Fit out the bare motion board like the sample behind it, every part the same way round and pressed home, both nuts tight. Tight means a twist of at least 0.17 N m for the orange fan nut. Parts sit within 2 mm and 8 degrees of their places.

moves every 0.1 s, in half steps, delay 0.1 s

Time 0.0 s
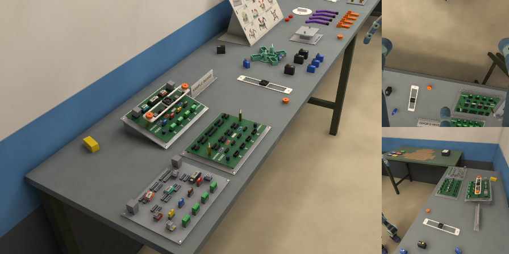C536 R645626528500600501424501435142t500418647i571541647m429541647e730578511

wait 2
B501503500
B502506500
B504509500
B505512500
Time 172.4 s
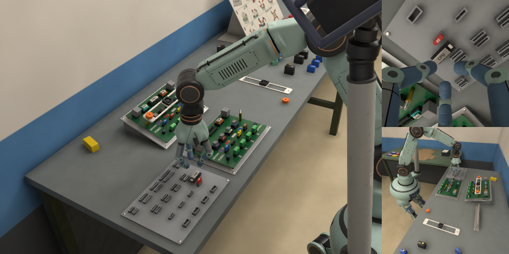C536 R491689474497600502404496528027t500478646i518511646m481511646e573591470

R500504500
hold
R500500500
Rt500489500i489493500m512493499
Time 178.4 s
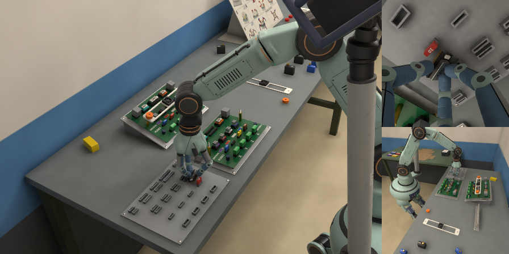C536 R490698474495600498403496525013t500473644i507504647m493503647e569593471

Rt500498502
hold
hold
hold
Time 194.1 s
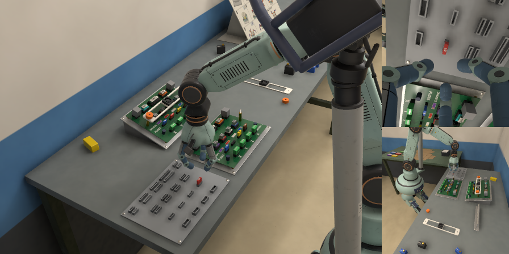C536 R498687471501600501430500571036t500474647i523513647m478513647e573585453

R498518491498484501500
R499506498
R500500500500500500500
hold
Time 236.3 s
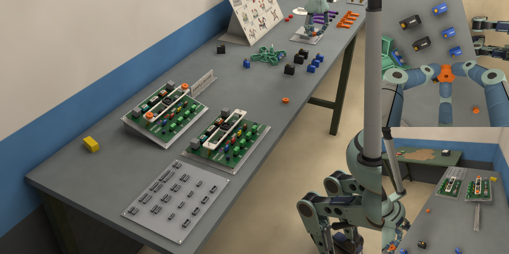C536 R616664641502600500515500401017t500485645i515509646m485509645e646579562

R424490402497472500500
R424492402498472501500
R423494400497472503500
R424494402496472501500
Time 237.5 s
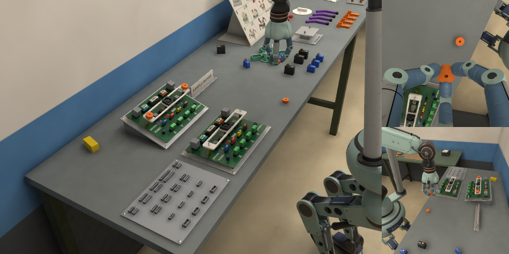C536 R566661576503600501572498431017t500485645i515509646m485509645e648578559

R421506399497472503500
R420506400498470501500
R419508399497470500500m530483478
R421512399497472500500
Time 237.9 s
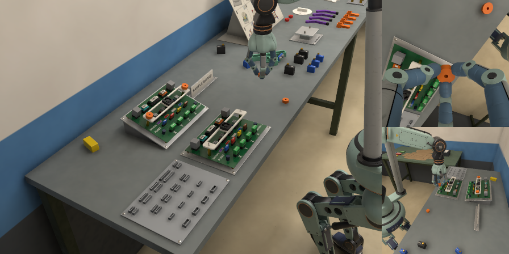C536 R550662554502600501586498449017t500485645i515509646m485509645e633581559

R421514399497472503500
R421514399497470503500
R421516399498470501500
R420522400498468501500
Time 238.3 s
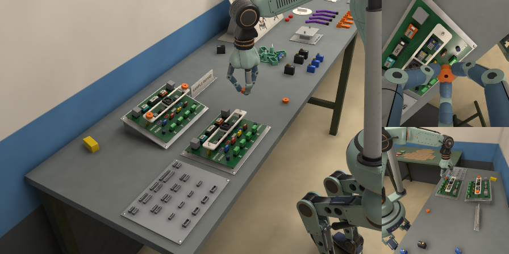C536 R533665532503600500595498469017t500485645i515509646m485509645e616588551

R423526400498468501500
R423530400498468501500
R425536404498468501500
R433544416498470501500
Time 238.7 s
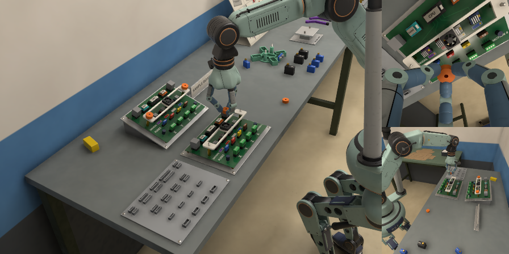C536 R517670510503600501600497492017t500485645i515509646m485509645e597601538

R443552428498474501500
R465552454498486501500
R484546477
R495526494498500501500
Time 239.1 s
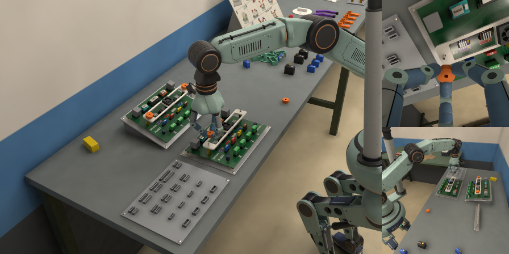C536 R505680495503600501599497510017t500485645i515509646m485509645e584617527

R497510500
hold
hold
R499502506500496503500t500522488i469483476m530482477
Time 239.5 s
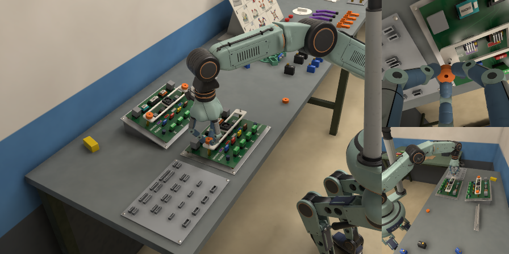C536 R504684494502600500599498510017t500485645i515509646m485509645e584619526

R499504511500490503500
R499504511500488503500
R498502510500490503500
R499500506
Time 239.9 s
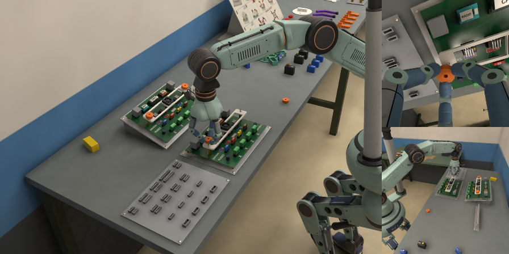C536 R504684496501600500599499516017t500484646i514509645m485509645e584617528

Ri471483477m530484477
hold
hold
hold
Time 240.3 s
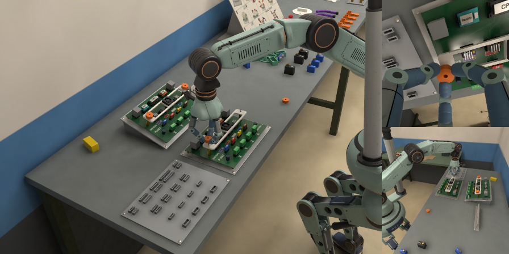C536 R504684497500600500598500518017t500484646i514509645m485509645e585616528

hold
R503502500
hold
hold
hold
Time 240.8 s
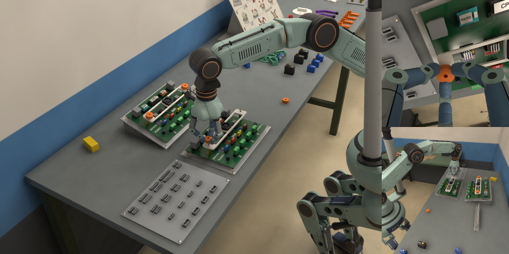C536 R504685497500600500598500518017t500484646i514509645m485509645e585616529

R502500499500498500500
hold
R502498499
hold
hold
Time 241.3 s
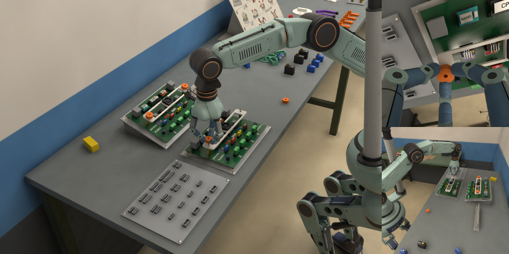C536 R505684496500600500598500519017t500484646i514509645m485509645e585615529

hold
R500502500
hold
R500504500
R500506500
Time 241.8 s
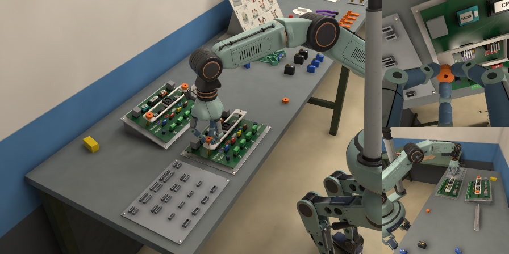C536 R505685496500600500598500519017t500484646i514509645m485509645e585615529

R500510500
R500512500
R502510499
R503506500499502498500
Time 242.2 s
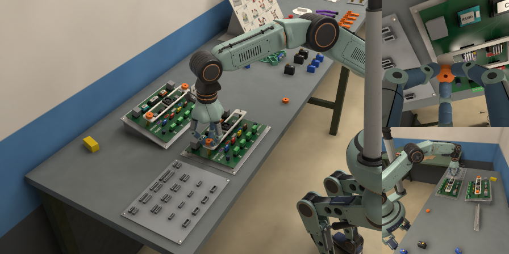C536 R505687496500600500598500519017t500484646i514509645m485509645e585616529

R502502499499510498500
R502500499500522500500t500524486i471484478m530484478
R502502499500558500500
R502502499500598500500
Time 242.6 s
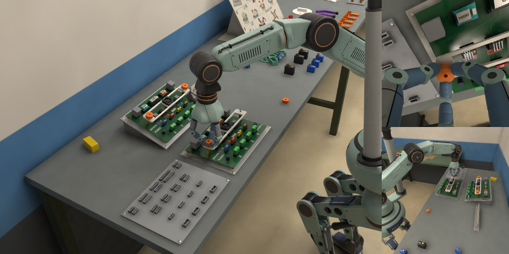C536 R505687496500600500600500505017t500484646i515508645m486509645e585616529

R502500499500616497500
R502500499500620497500
R502502499500618497500
R502502499500618500500
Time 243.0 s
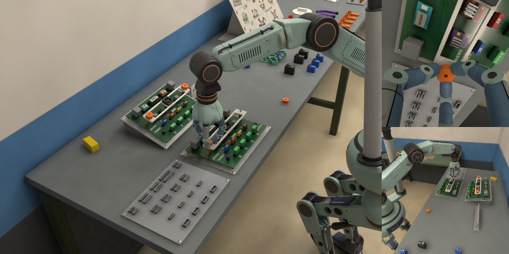C536 R505687497500600500570500429017t500484646i515508645m486509645e585616529

R502502499500620500500i470485478m529482478
R502500499500618497500
R502500499500618497500
R502502499499618498500
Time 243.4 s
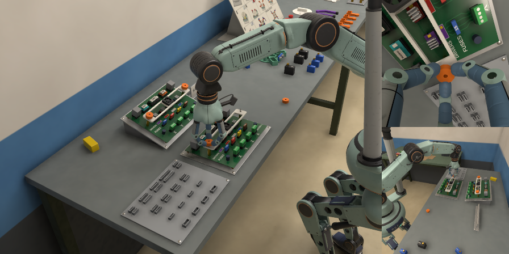C536 R505687497500600500488500401017t500484646i514509645m485508645e585615529

R502502499499618498500
R499500498499618498500
R499500498500618500500
R500502500500618500500
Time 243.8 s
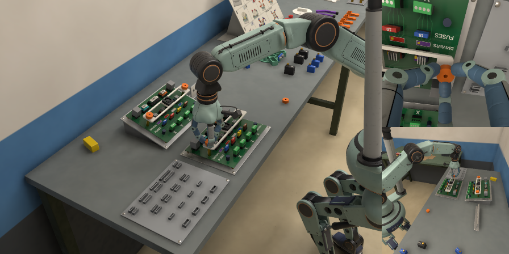C536 R505687497500600500416500446017t500484646i514509645m485508645e585615529

R500502500499618498500
R500500500500618497500
R500500500500620497500
R500502500500618500500
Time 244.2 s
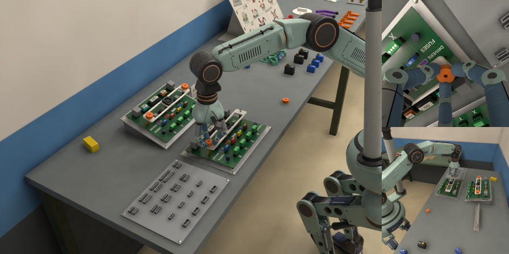C536 R505687496501600500405501533017t500484646i514509645m485509645e585616529

R500502500500618500500
R500500500502620499500
R500500500502618499500
R500502500500616500500
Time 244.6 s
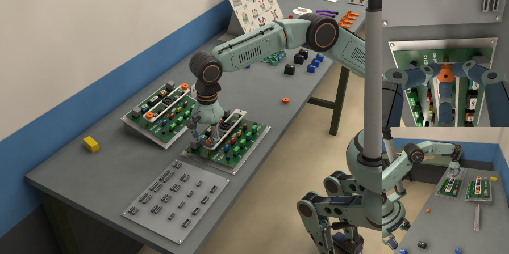C536 R505687496500600500466500594017t500484646i514509645m485509645e585616529

R501500502500618500500
R501500502499618498500
R500502500500618497500
R502500499502610499500
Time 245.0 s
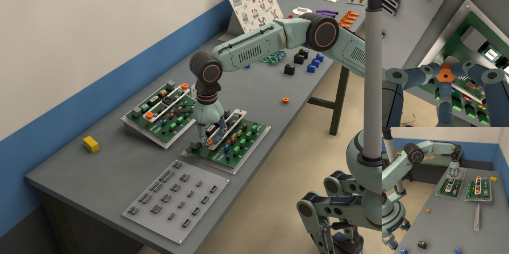C536 R505687496500600499552501586017t500484646i515509645m485509645e585615529

R503500500502568499500
R503500500500524500500
R502500499500504500500
hold
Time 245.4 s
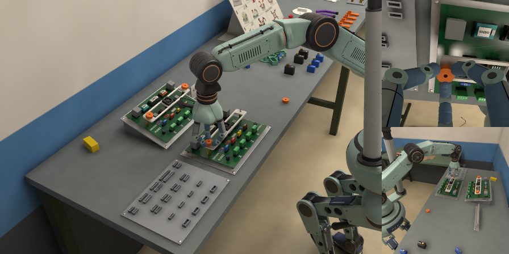C536 R505687496500600500582500557017t500484646i515509645m485508645e585615529

hold
R503500500500498500500t500518490i477487486m523487485
R503500500500496500500t500506497i492495496m508495496
R502500499500492500500t500499500i501501500m499500500
R500502500500482500500t500497500i502502500m497502500
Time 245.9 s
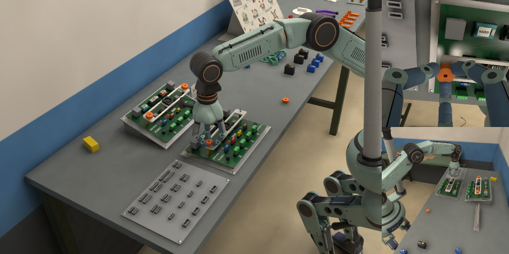C536 R505687496500600500582500557018t500483646i515508646m485508645e585615529

R500502500500446500500t500496500i503502500m496503500
R500502500500406500500
R500500500500386500500i502501500m499501500
R500500500498382501500t500498500m499501500
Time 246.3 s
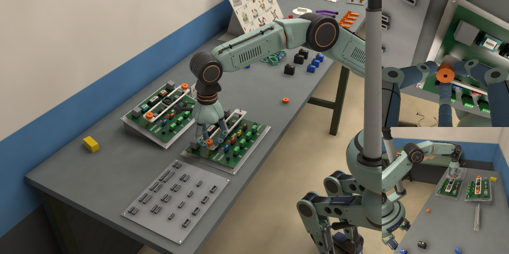C536 R505688496500600500553500585026t500479646i518511646m481511646e585616529

R500500500498384501500i502501500
R500500500500384503500m498501501
R500500500500384503500t500499501i502501501
R500500500500384500500
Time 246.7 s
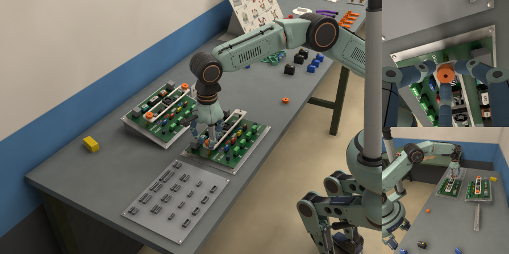C536 R505688496500600500468500595030t500477646i520512646m480511646e585615529

R500498500500384500500t500499500
R500500500498384501500
R500500500498384501500
R500500500501384502500
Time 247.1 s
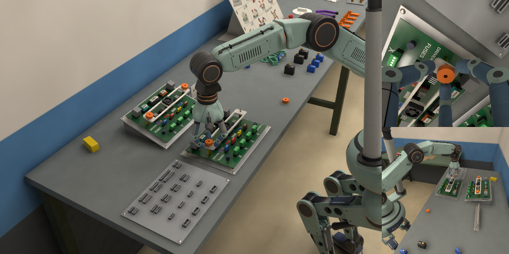C536 R505688496500600499407500536032t500476646i521512647m479512647e585615529

R500500500501382502500
R500500500500384500500
R500500500498384501500
R500502500498384501500
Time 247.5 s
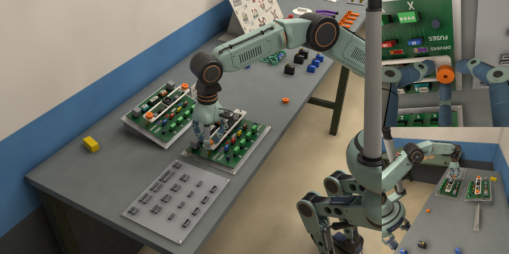C536 R505688496500600500413500451032t500476646i521512647m479512647e585615529

R500500500500384500500
R500500500501382502500
R500500500500384503500
R500500500498384501500
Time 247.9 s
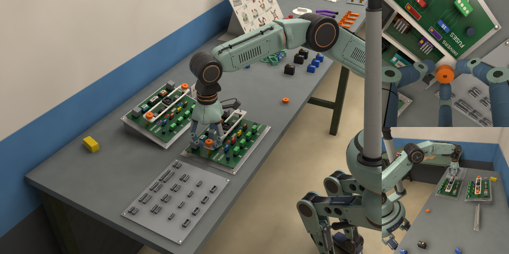C536 R505688496500600500483500401032t500476646i521512647m479512647e585615529

R500500500500384500500
R500500500501384502500
R500500500500384503500
R500500500498382501500
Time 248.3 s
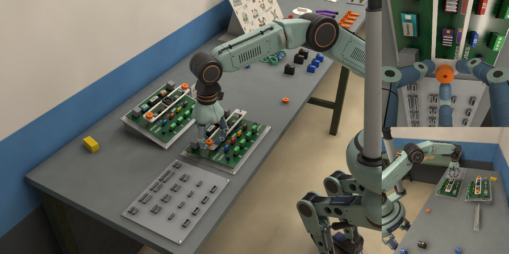C536 R505688496500600500565500424032t500476646i521512647m479512647e585616529

R500500500500384500500
R500500500501394502500
R500500500498432501500
hold
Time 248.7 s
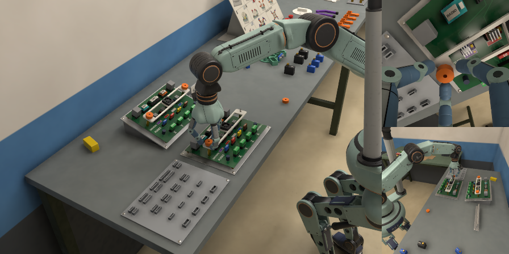C536 R505688496500600500600500499032t500476646i521512647m479512647e585616529

R500500500500496500500
hold
Rt500504500i495497500m504498500
R500500500500502500500
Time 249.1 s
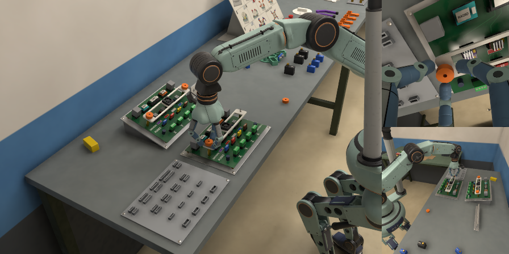C536 R505688496500600500599500510032t500476646i521512647m479512647e585615529

R498500501t500504500i495497500m504498500
R498500501500504500500t500504500i495497500m504497500
R500500500500506500500t500504500i495497500m504497500
R500500500500510500500t500504500i499500499m502499500
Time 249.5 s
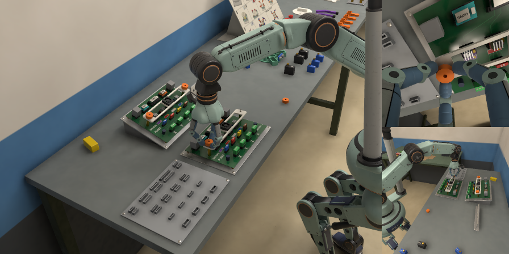C536 R505688497500600500600500509023t500480646i516510647m483510647e585616529

R500500500500520500500t500509496i487493493m512493494
R500500500500558500500t500518490i476486483m523487484
R500500500502596499500t500522487i471484479m527484480
R500500500502612499500t500518490i475486483m523486484
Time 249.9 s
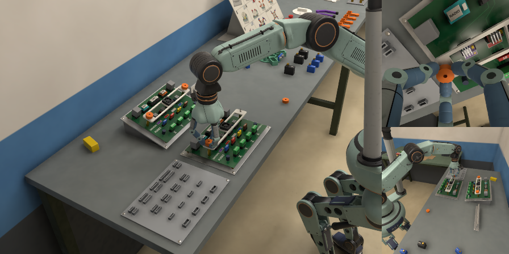C536 R505688497500600499599500486019t500482646i515508646m485509646e585615529

R500498500500614500500t500520489i472485481m525484482
R500498500500616500500t500522487i470483478m528482479
R500498500500616497500t500523486i468483476m529482477
R500498500500616497500
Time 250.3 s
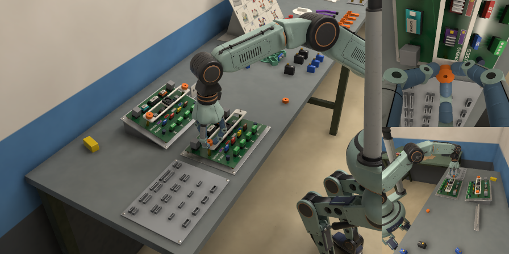C536 R505688496500600500563500422018t500483646i515508646m486509646e585615529

R500498500500616500500
R500498500500616500500
R500498500499616498500
R500498500500616497500
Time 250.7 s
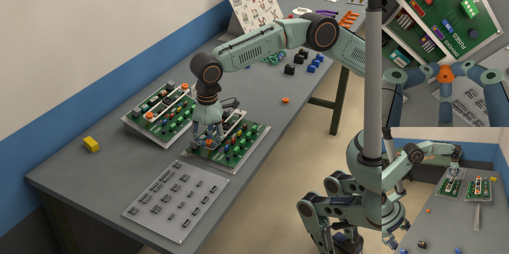C536 R505688497500600500470500405017t500483646i514508646m486509646e585615529

R500498500502616499500
R500498500500616500500
R500498500500616500500
R500498500500616497500
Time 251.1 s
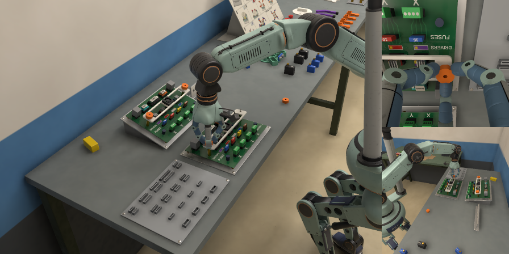C536 R505688496500600500412500452017t500483646i514508646m486509646e585615529

R500498500499616498500
R500498500500616500500
R500498500502616499500
R500498500502616499500
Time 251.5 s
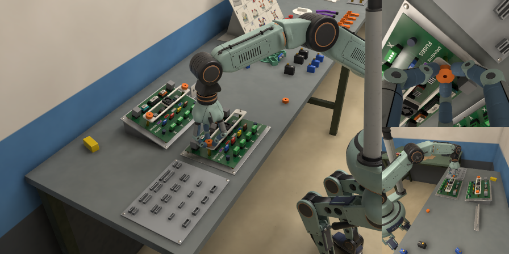C536 R505688497500600500411500546017t500483646i514508646m486509646e585616529

R502498499500616500500
R502498499500618500500
R500498500499618498500
R500498500499616498500
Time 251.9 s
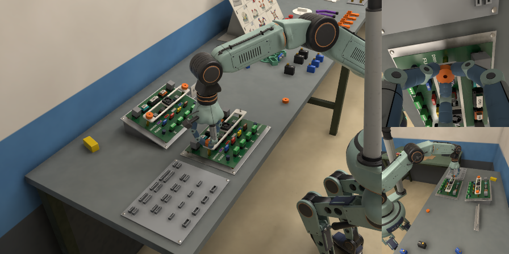C536 R505688497500600500479500598017t500483646i514508646m486509646e585616529

R500498500500616500500
R500498500502616499500
R500498500502608499500
R500498500500568500500
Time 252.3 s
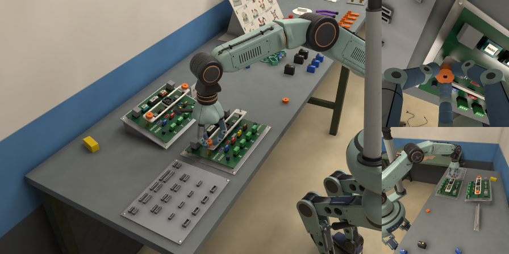C536 R505688497500600500562500579017t500483646i514508646m486509646e585616529

hold
Rt500521488i471484480m527483480
R500498500500500500500t500516492i477488486m521486486
hold
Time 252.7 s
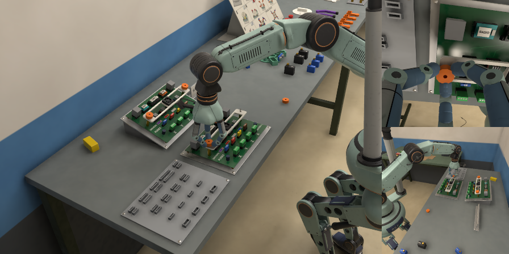C536 R505688497500600500582500557017t500483646i514508646m486509646e585615529

Rt500512494i482490490m516489490
Rt500505498i494496497m506496497
R500498500500498500500t500499500i501500500m500501500
R500498500500494500500t500497500i503502500m498502500
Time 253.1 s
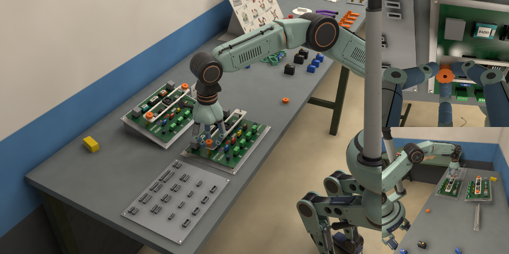C536 R505688497500600500582500557019t500482646i515509647m484509646e585615529

R500500500500484500500t500496500i504502500m496502500
R500500500500446500500t500497499
R500500500500406500500i503502500m497502500
R502500499498388501500t500499500
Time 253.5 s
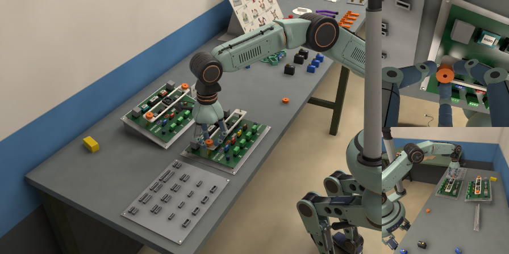C536 R505688497500600500562500579028t500478646i519511647m481511646e585616529

R502502499498384501500t500498501i502501500
R500500500500382500500m499500500
R498500501501382502500m499500500
R500500500498382501500
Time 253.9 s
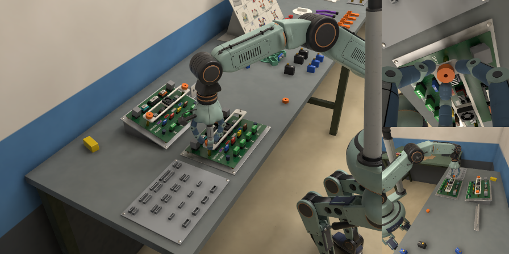C536 R505688496500600500479500598032t500476646i521512647m480512646e585616529

R500500500498382501500
R500500500498384501500
R500500500500384500500
R500500500501384502500
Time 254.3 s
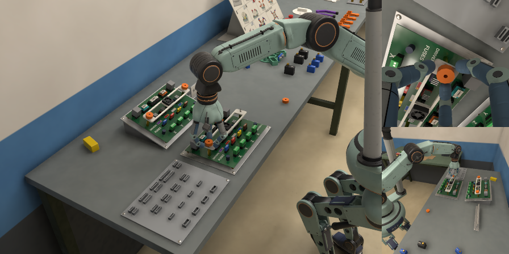C536 R505688496500600499411501546032t500476646i521512647m479512646e585615529

R500500500500384503500
R500500500498382501500
R500500500500384500500
R500500500500382500500
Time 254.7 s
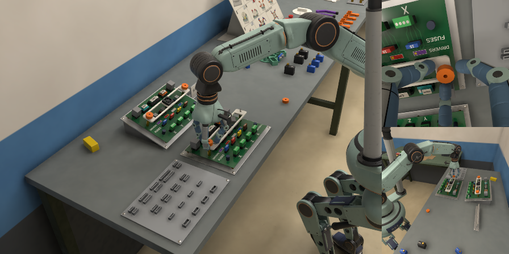C536 R505688496500600499408500460032t500476646i521512647m479512646e585615529

R500500500500382500500
R500500500500382503500
R500500500500384503500
R500498500500384500500
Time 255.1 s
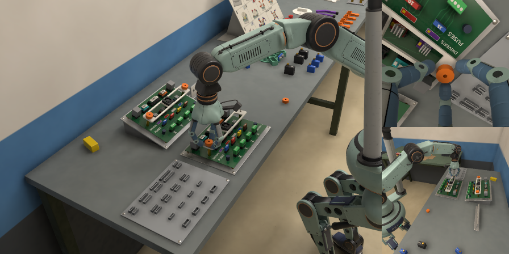C536 R505688496500600500473499404032t500476646i521512647m479512646e585615529

R500500500500384500500
R500502500498382501500
R500500500500382503500
R500498500500382503500
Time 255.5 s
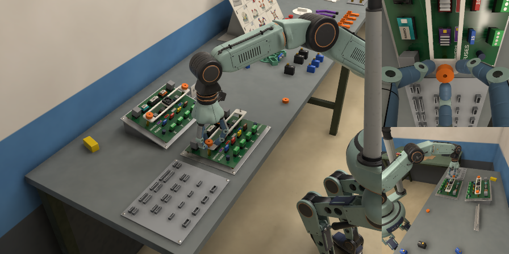C536 R505688496500600499557499418032t500476646i521512647m479512646e585616529

R500500500501382502500
R500500500500384500500
R500500500498390501500
R500500500498432501500
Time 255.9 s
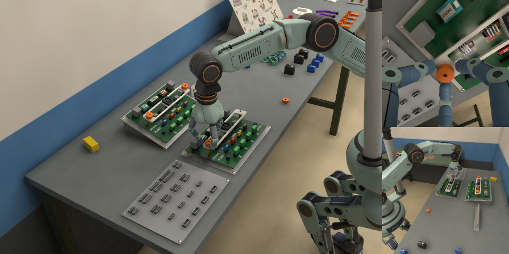C536 R505688496500600500600500491032t500476646i521512647m479512646e585616529

R500500500500476500500
R500500500
hold
Rt500505500i495497500m504498500
hold
